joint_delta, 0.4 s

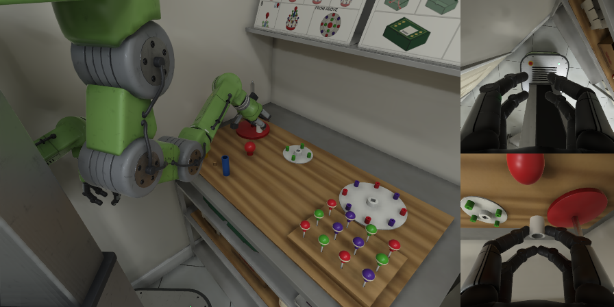R joints 19 -26 70 62 138 83 93, 544 -437 115, 45 -46 -76, 72 70 0, 19, tips 18 -17 146, 18 18 146, -18 6 142, -18 -6 142. L joints -38 -61 65 97 44 -125 172, 241 70 25, 0 0 -100, 0 -100 0, 29, tips 18 23 147, 18 -22 146, -18 -22 146, -18 22 146. Torso joints 718. Base. Camera -320 -386 619, 80 7 -60, 5 -100 -6

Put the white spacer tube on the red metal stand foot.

R478593567449451636417486t500512496i500484494m500497498r500503498 L500500500500500500500501t500501500i500500501m500500501r500500501 B500500500
